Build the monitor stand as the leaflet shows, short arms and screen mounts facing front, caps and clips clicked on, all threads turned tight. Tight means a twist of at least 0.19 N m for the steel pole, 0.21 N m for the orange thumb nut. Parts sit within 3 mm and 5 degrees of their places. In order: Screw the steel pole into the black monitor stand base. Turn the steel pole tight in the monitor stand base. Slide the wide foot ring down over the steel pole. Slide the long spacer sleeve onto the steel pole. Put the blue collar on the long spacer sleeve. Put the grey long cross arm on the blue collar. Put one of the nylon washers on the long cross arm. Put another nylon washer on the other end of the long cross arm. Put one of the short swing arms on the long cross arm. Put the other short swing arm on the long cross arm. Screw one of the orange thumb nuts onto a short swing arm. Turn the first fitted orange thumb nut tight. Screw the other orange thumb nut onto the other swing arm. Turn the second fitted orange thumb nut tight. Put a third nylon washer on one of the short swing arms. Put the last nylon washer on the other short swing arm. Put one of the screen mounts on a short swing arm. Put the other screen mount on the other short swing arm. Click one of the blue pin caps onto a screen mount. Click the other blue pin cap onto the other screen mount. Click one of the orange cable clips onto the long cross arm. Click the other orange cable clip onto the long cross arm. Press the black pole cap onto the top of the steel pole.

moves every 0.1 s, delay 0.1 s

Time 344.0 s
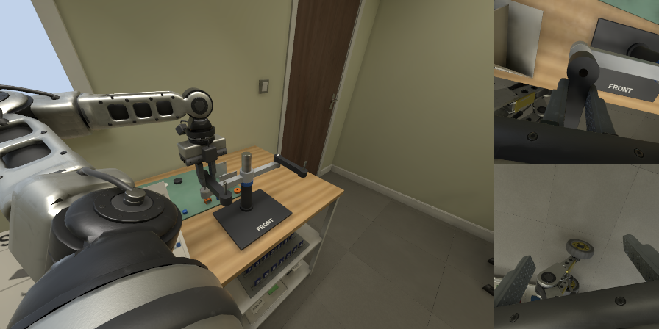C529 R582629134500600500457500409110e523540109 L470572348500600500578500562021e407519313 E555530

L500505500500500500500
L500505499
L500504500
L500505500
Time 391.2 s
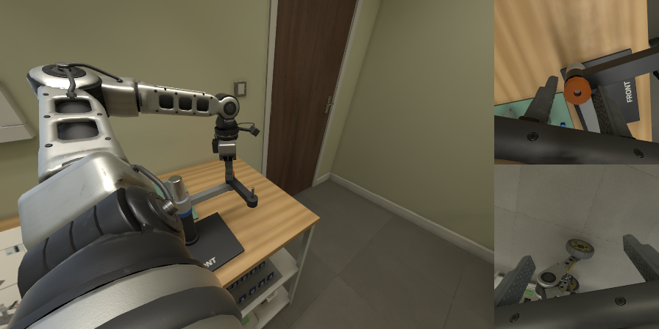C529 R582629134500600500457500409110e523540109 L485576365500600500507500400046e423510328 E555530

L500500500500504500480
L500501500500524500500
L500501500500545500500
L500500500500555500500
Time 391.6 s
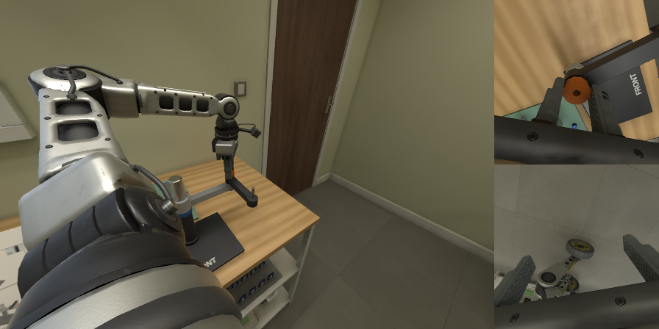C529 R582629134500600500457500409110e523540109 L484576365500600500482500402031e423511328 E555530

L500501500500556500500
L500501501500556500493
L500501501500556499504
L500500500500556499500
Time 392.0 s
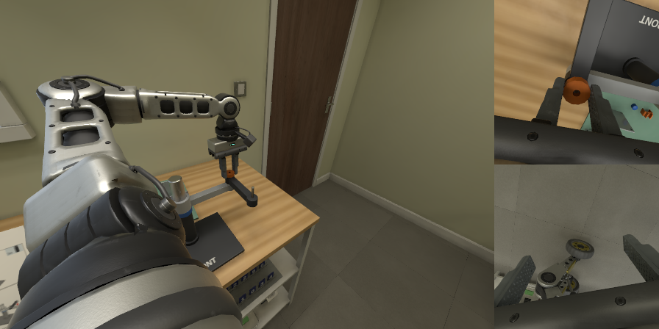C529 R582629134500600500457500409110e523540109 L484576365500600499409499458030e422516329 E555530

L501500500501557499500
L501501500500557499500
L501500500500556499500
L500500501500556499500
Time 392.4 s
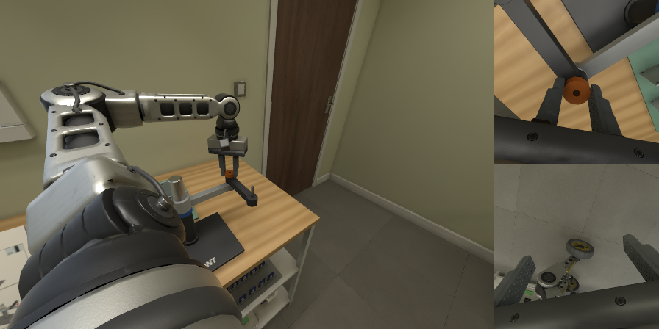C529 R582629134500600500457500409110e523540109 L484576365500600500409500541030e422518330 E555530

L500500501500557499500
L500501501500557500500
L500501500500554500500
L500500500500541500500
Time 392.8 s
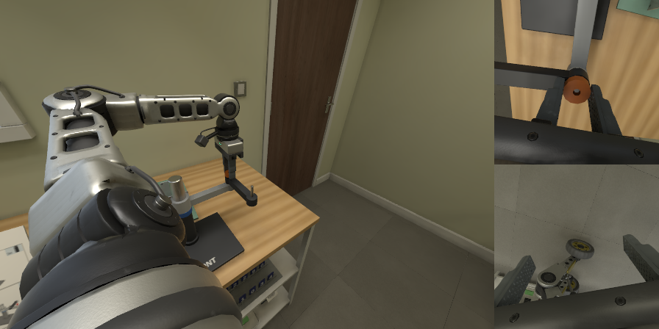C529 R582629134500600500457500409110e523540109 L485577365500600500469500595029e421520330 E555530

L500500500500527500500
L500500500500493500500
hold
hold
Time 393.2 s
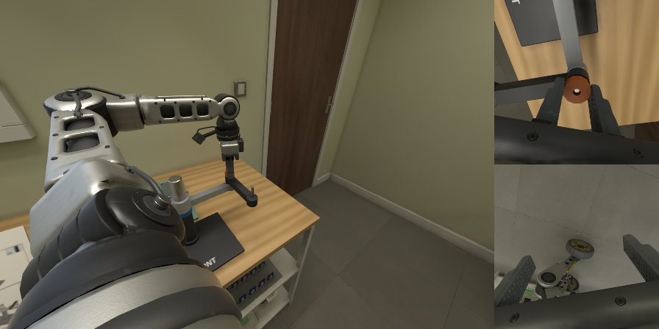C529 R582629134500600500457500409110e523540109 L485577365500600500476500597030e421520330 E555530

hold
hold
L500500500500506500490
L500500500499510500500
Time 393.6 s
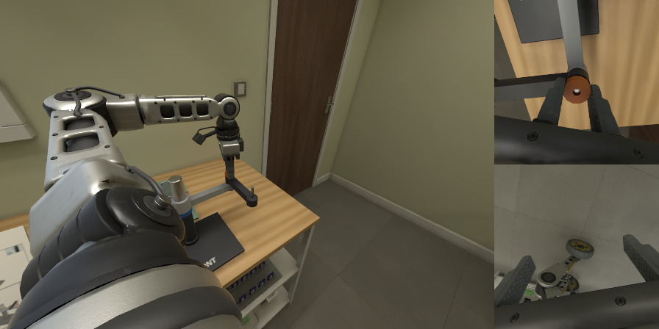C529 R582629134500600500457500409110e523540109 L485576365500600500476500597029e421520330 E555530

L499500501500508500500
hold
hold
hold
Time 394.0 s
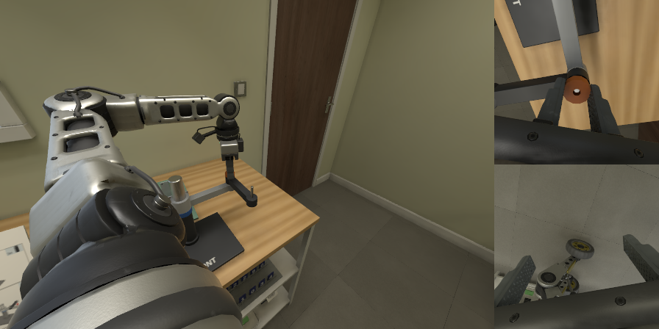C529 R582629134500600500457500409110e523540110 L485576364500600499482501598029e421520330 E555530

hold
L499500501500503500518
hold
hold
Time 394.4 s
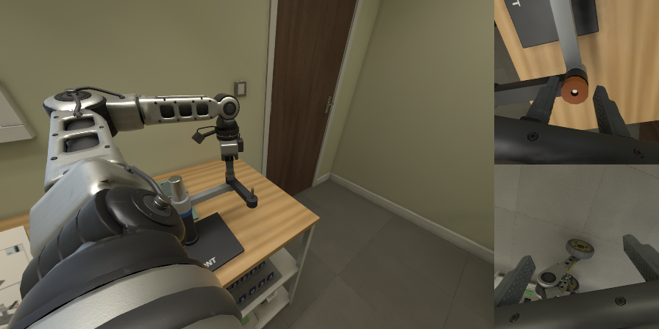C529 R582629134500600500457500409110e523540109 L485576365500600499484501599047e421520330 E555530

hold
hold
hold
L499493500500499500500
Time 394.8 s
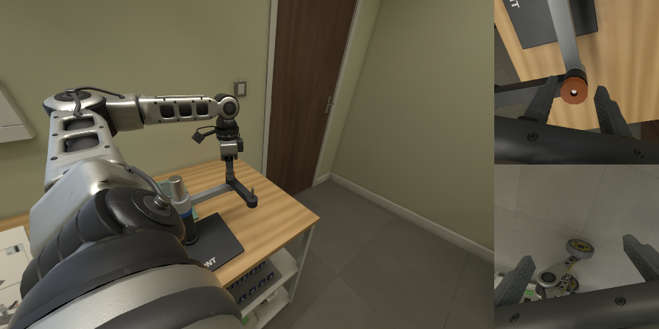C529 R582629134500600500457500409110e523540109 L485576365500600499485501599047e421520330 E555530

L498479501501496500500
L491474502501488500500
L481482503500476500500
L474492504500467500500
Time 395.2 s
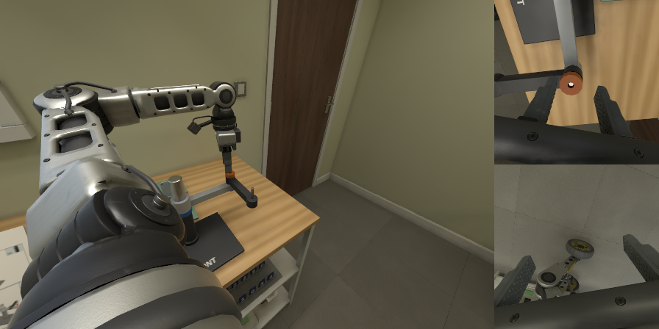C529 R582629134500600500457500409110e523540109 L480568365500600500466500594047e419517327 E555530

L473497504500465500500
L473500504500465500500
L472504505500465501500
L472508504500465501500
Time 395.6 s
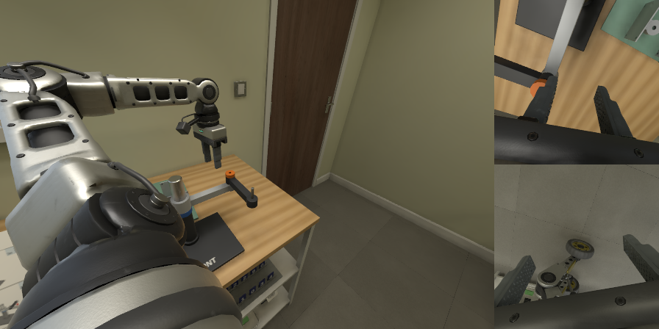C529 R582629134500600500457500409110e523540109 L468568367500600500422500562047e415509319 E555530

L473511504500465500500
L473513504500465500500
L473514505500465500500
L472515505500464500500
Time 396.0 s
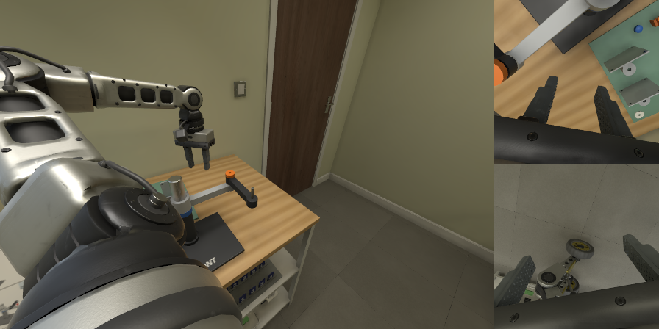C529 R582629134500600500457500409110e523540109 L456573369500600500401500513047e413506313 E555530

L473515504500465500500
L473514504500465500500
L473514504500465501500
L472515504500465501500
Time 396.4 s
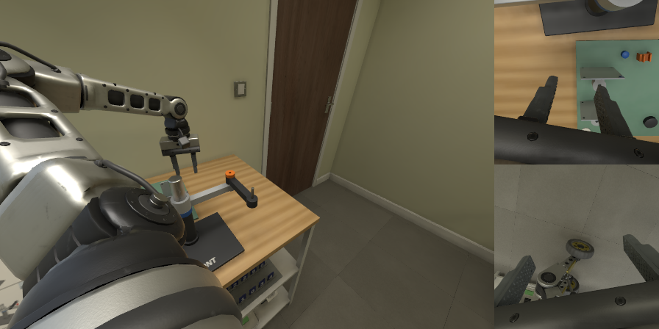C529 R582629134500600500457500409110e523540109 L444580371500600500409500459047e412503310 E555530

L473515504500465500500
L473514504500465500500
L473514504500465500500
L472514504500465500500
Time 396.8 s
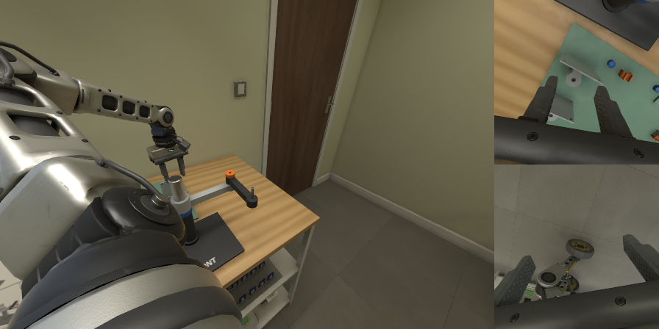C529 R582629134500600500457500409110e523540109 L431587373500600500443500418047e412503310 E555530

L473515504500465500500
L473515505500465501500
L473515505500465501500
L473515504501465500500
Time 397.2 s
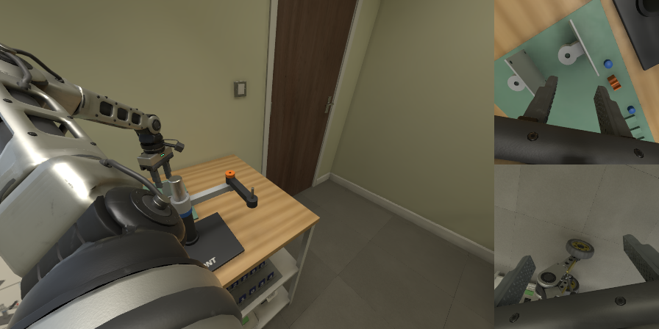C529 R582629134500600500457500409110e523540109 L419593375500600499494499400047e413504312 E555530

L473515504501465500500
L473517504500465500500
L473519505500465500500
L473520504500465501500
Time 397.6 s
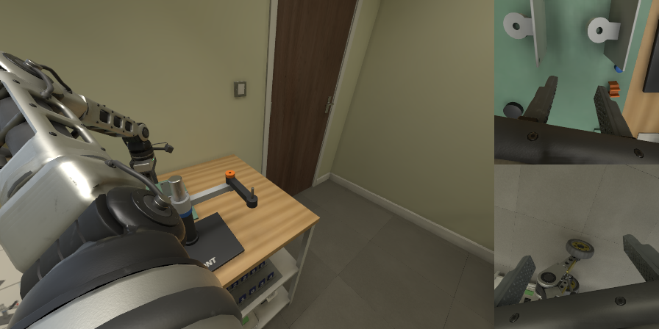C529 R582629134500600500457500409110e523540109 L407601377500600500546500411047e414508316 E555530

L473520504500465501500
L473520504500465500500
L473520505501466500500
L477517504501470501500e499520509
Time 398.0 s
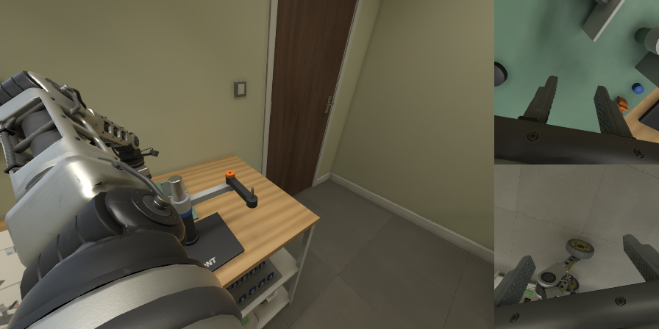C529 R582629134500600500457500409110e523540109 L397609379500600500582500443047e414514320 E555530

L482513503500476501500e499518506
L488509502500485500500e501512505
L495504501500494500500
hold
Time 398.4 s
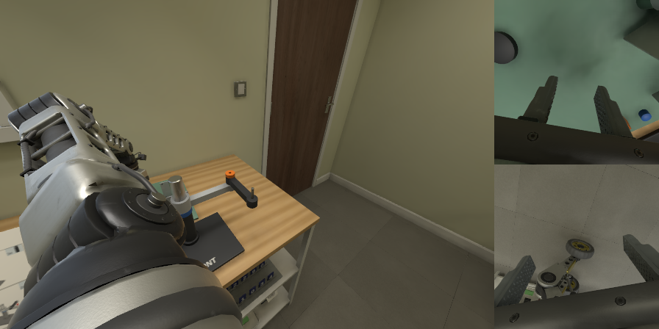C529 R582629134500600500457500409110e523540109 L390614380500600500596500470047e415521324 E555530

hold
hold
B494500499
B483500498
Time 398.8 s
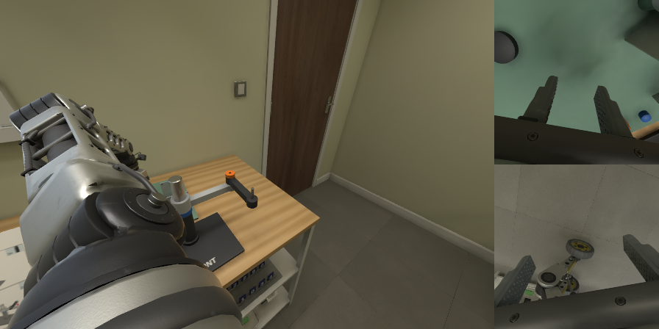C529 R582629134500600500458500409110e523540109 L389614380500600500596500471047e414522324 E555530

B471500497
B460500497
B451500496
B444500495
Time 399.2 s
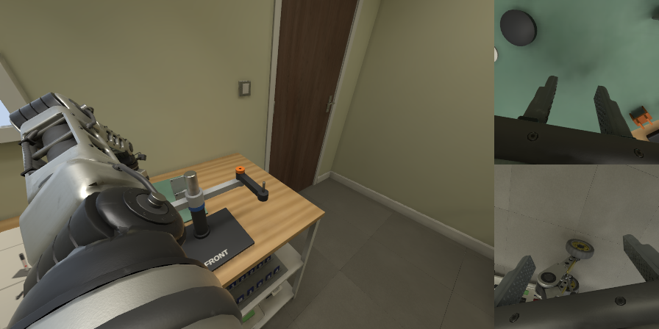C529 R582629134500600500458500409110e523540109 L389614380500600500596500470047e414522324 E555530

B439501494
B437501494
B437500494
B439500494
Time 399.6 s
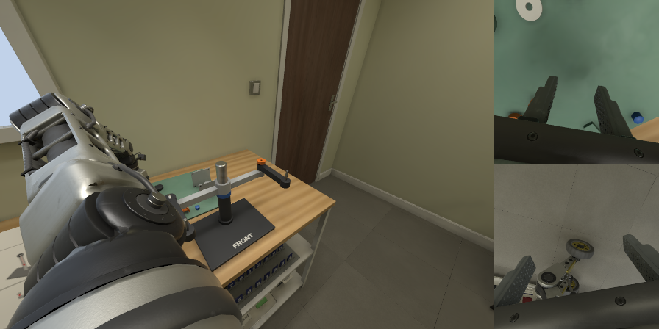C529 R582629134500600500457500409110e527540112 L390614380500600500596500470047e417522326 E555530

B444500494
B451500495
B460500496
B470500498
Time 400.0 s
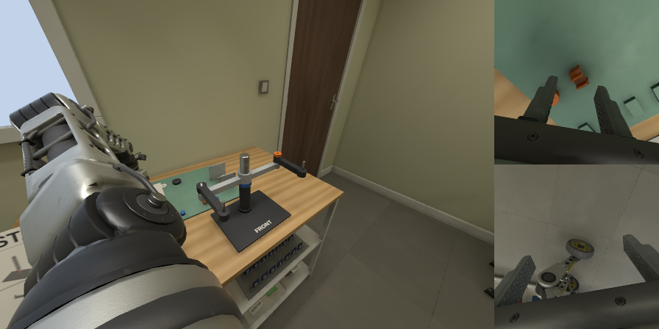C529 R582629134500600500457500410110e523540110 L390614380500600500595500470047e415522324 E555530

B481500499
hold
hold
hold
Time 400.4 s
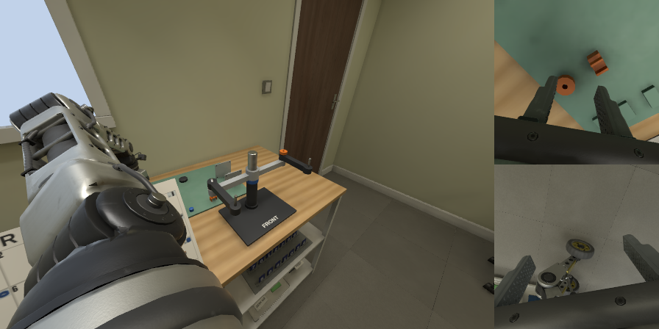C529 R582629134500600500457500410110e523540109 L390614380500600500595500470047e415522324 E555530

hold
hold
hold
hold
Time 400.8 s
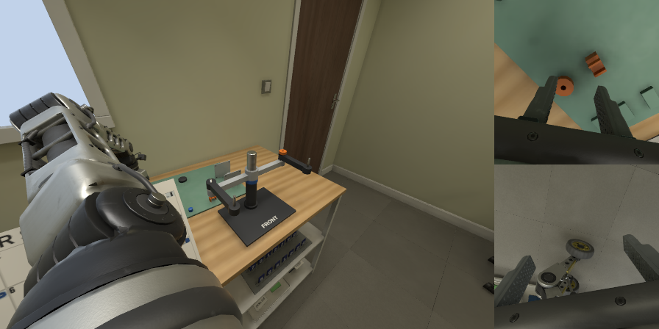C529 R582629134500600500457500409110e523540109 L390614380500600500596500470047e415522324 E555530

L494505495500501500500
L489510491500502500500e493508494
L488515491500502500500e491513492
L489518492500502500500e494514495
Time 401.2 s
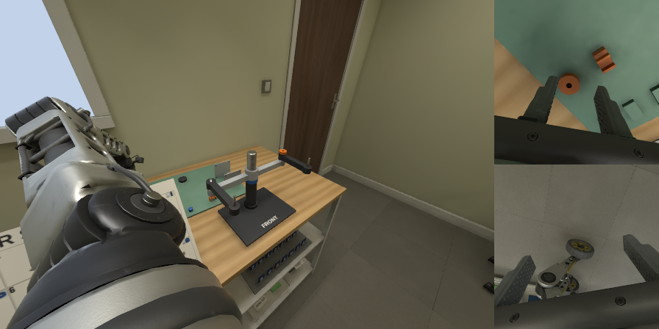C529 R582629134500600500458500409110e523540109 L386618377500600500595500468047e412525322 E555530

L494517495e496514499
L498514498
L499511500
L500510500
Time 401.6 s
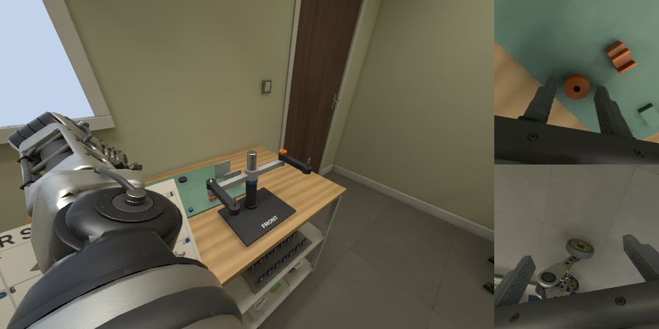C529 R582629134500600500457500409110e523540109 L384625376500600500594500467047e412530322 E555530

L500506500
hold
hold
L501500500
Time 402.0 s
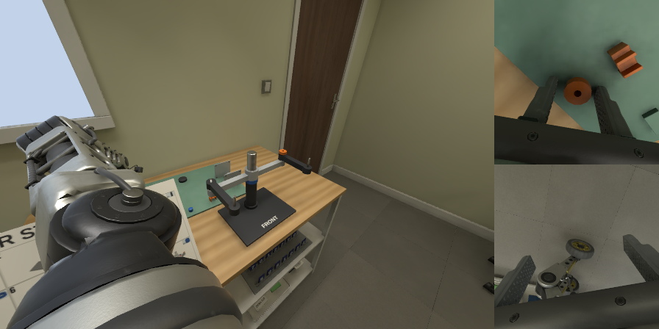C529 R582629134500600500457500409110e523540109 L384626376500600500595500467047e412531323 E555530

L501500500500500500460
L500500500500500500460
L499500500500500500470
L500500500
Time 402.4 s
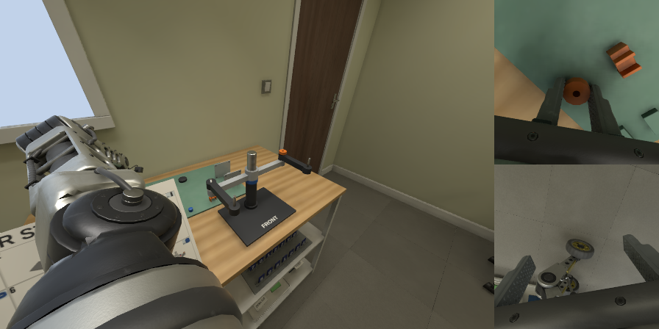C529 R582629134500600500457500409110e523540109 L384626376500600500594500467030e412531323 E555530

hold
hold
L500498500
L500487500
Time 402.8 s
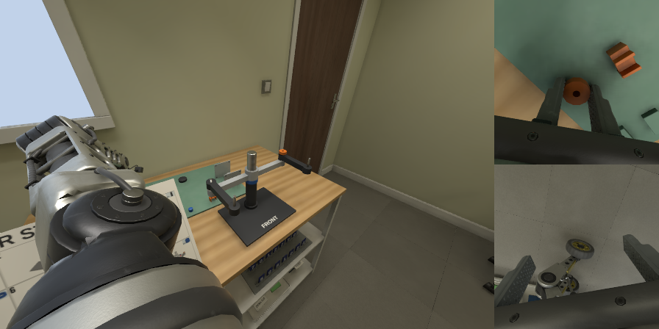C529 R582629134500600500457500409110e523540109 L384626376500600500594500467030e412531323 E555530

L502474499500502500500
L512464497500510500500
L523461496500520500500
L532467495500527499500
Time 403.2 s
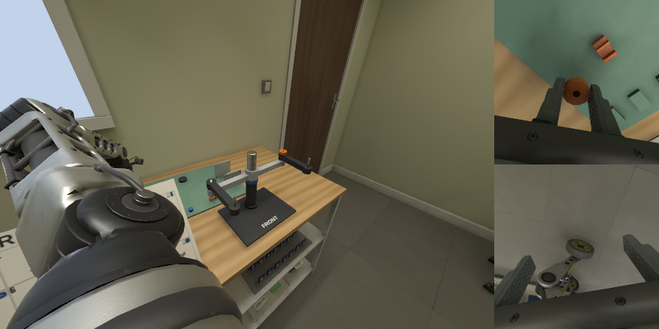C529 R582629134500600500457500409110e523540109 L390612375499600500588501453030e409519316 E555530

L538475494500532499500e496478483
L540478494499533500500e497483484
L540478494499533500500e498486487
L540478493500533499500e499486488
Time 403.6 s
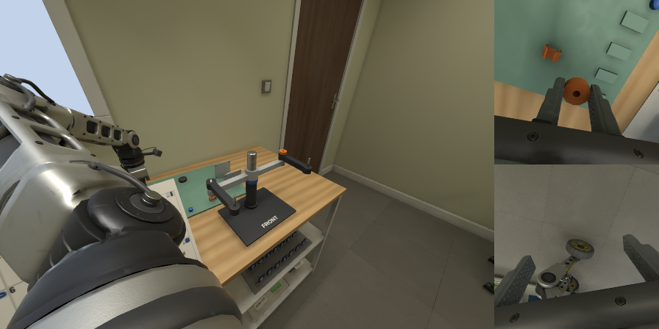C529 R582629134500600500457500409110e523540109 L405602372499600500560501420030e408512311 E555530

L539478493500533499500
L539478493499533499500
L540478494499533499500
L540478494500534500500
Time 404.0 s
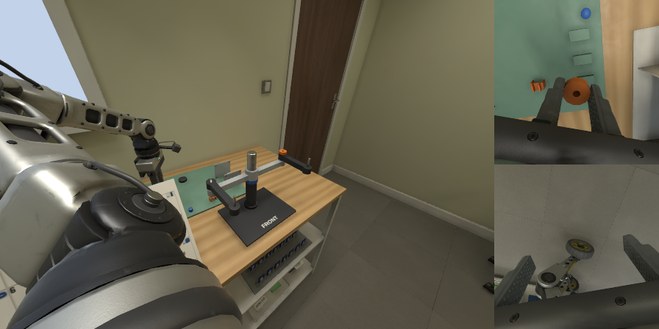C529 R582629134500600500457500409110e523540109 L424591369500600500506500400030e408506306 E555530

L539478494500534500500
L539478493500533499500
L540478494500533499500
L540477494500533500500
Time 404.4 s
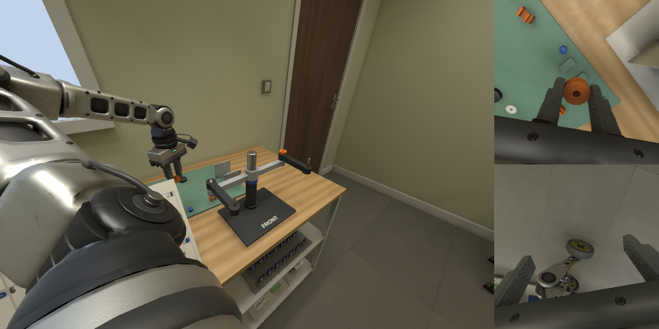C529 R582629134500600500457500409110e523540109 L440582366500600501461501408030e409504305 E555530

L540478494499533500500
L539479494499532500500
L536480494500530499500
L530483495500525499500
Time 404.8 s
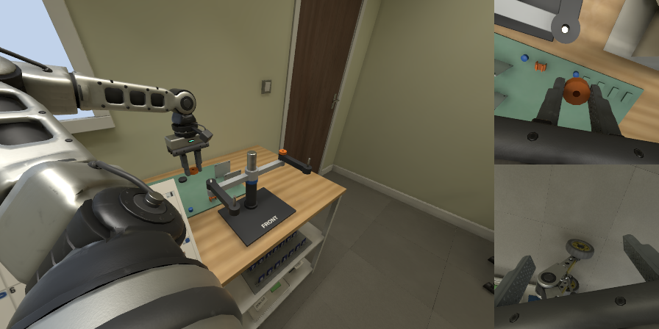C529 R582629134500600500457500409110e523540109 L459571363500600500418500443030e411506310 E555530

L522488496500518500500
L511494498500510500500
hold
L500500500
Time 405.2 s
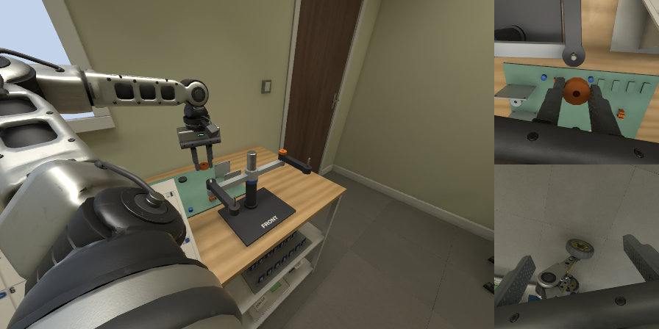C529 R582629134500600500458500409110e523540109 L465568362500600500409500458030e412507313 E555530

hold
hold
hold
L507502493
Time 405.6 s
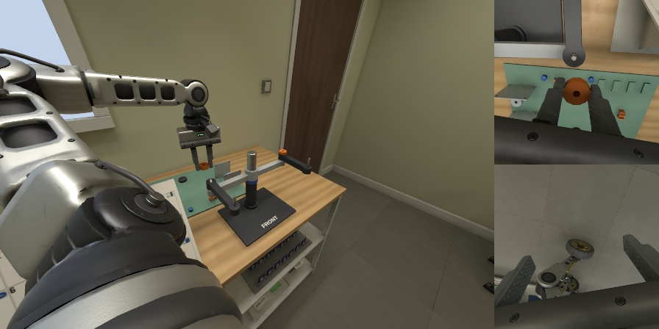C529 R582629134500600500457500409110e523540109 L465568362500600500409500458030e412507313 E555530

L514504487
L513506487
L509508491499500500500
L504510496
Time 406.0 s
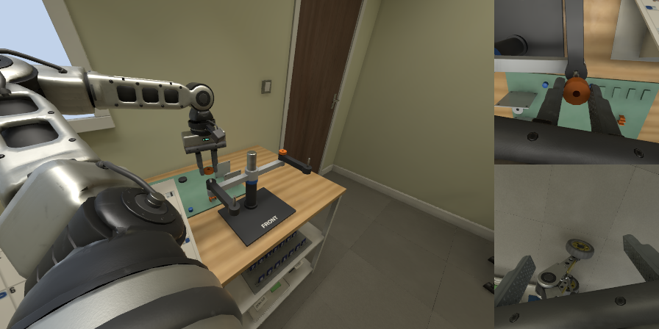C529 R582629134500600500457500409110e523540109 L470571357500600500409500458030e413507314 E555530

L501510499
L500507500
hold
L500500500
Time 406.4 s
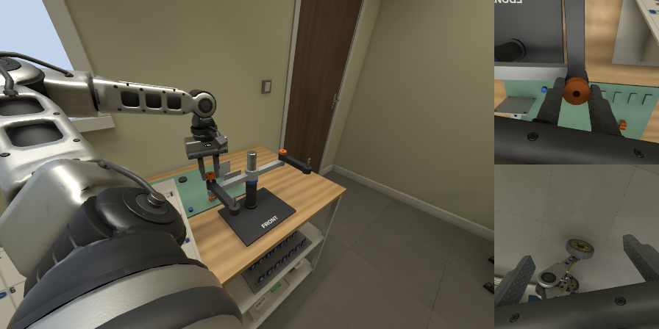C529 R582629134500600500457500409110e523540109 L470574357500600500409500458030e413508315 E555530

hold
hold
hold
hold
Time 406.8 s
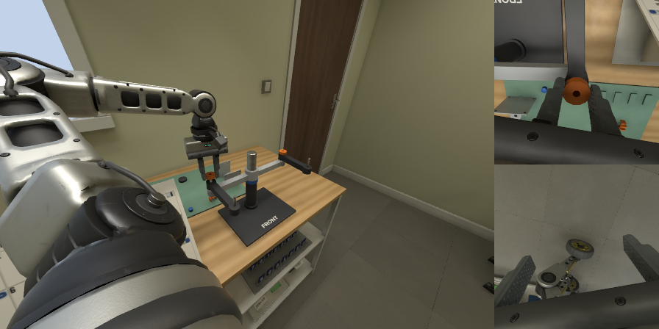C529 R582629134500600500457500409110e523540109 L470573357500600500409500458030e413508315 E555530

L500500500500499500500
L500501500
L500503500
L500505500
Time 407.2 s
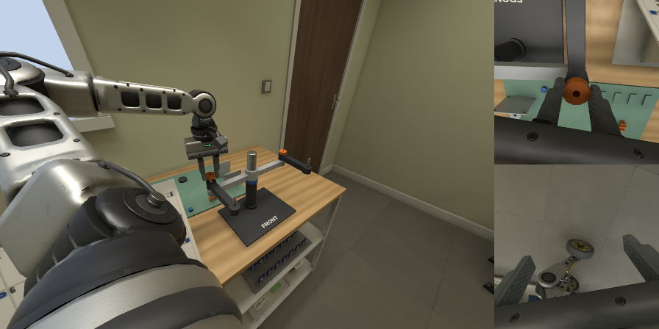C529 R582629134500600500457500409110e523540109 L470574357500600500410500457030e413508315 E555530

L500506500
L501506500
L501506500
L500506500
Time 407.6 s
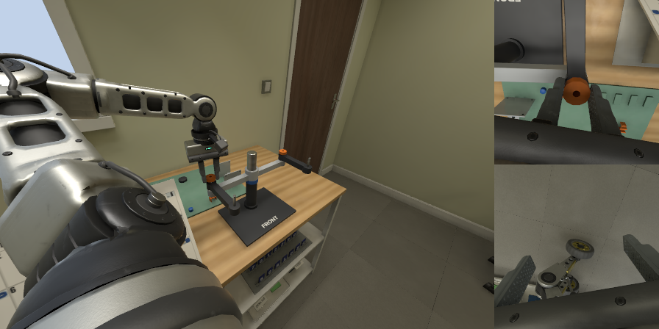C529 R582629134500600500457500409110e523540110 L470576357500600500410500457030e413508315 E555530

L501507501
L501508501
L501500501500500500500
hold
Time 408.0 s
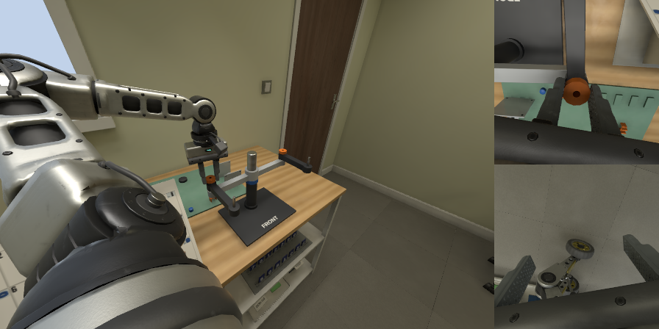C529 R582629134500600500457500409110e523540110 L470576357500600500410500457030e413508315 E555530

hold
hold
hold
hold
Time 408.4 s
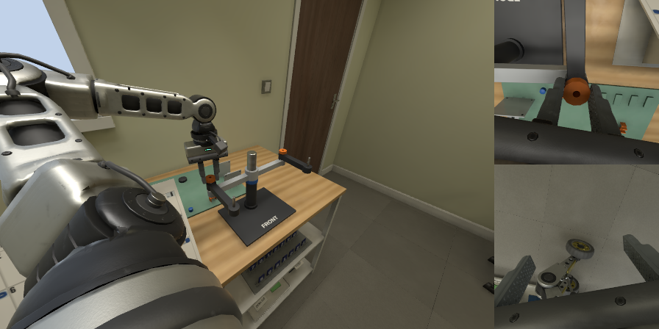C529 R582629134500600500458500409110e523540110 L470576357500600500410500457030e413508315 E555530

L501502501500524500504
L501502500500548500500
L501502500500556500500
L501502500500557500500
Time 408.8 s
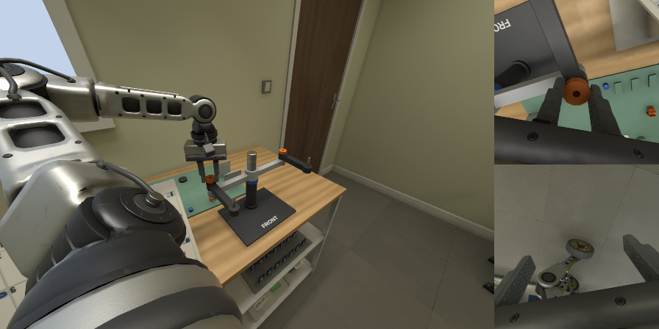C529 R582629134500600500457500409110e523540110 L470577357500600500400500501030e412510315 E555530

L501502501499557500500
L500502501499557500500
L500502500500557499500
L501501500499557499500
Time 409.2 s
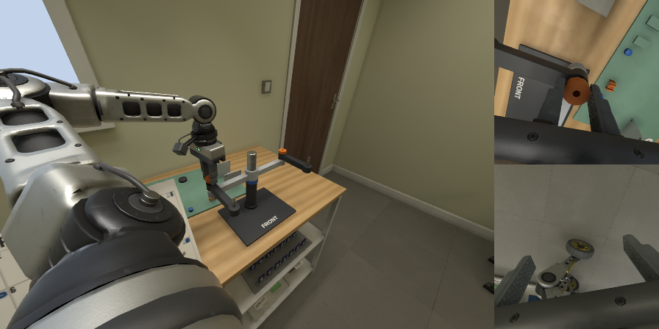C529 R582629134500600500457500409110e523540109 L470577357500600501444499583029e411514316 E555530

L501501500499557500500
L501501500499557500500
L501501500499557500500
L501501500499557499500
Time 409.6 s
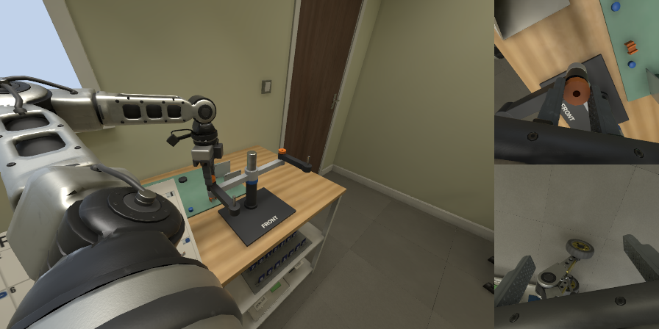C529 R582629134500600500457500409110e523540110 L470577357499600501526499597029e410516317 E555530

L501501500498557499500e498510502
L502500499499556500500
L502500499499556500500
L501500499499557500500
